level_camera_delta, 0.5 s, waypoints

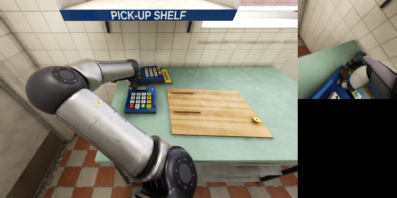R -101 420 516, 0 100 -1, -17 1 99, 33, tips 13 16 104, 20 62 105, 6 62 105, -8 34 55. Base. Head -67 45. Camera 459, 0 70 71, 100 0 0

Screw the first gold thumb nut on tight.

R500499501502386500499t500500500i500499500m500500500r500500500 B500500500
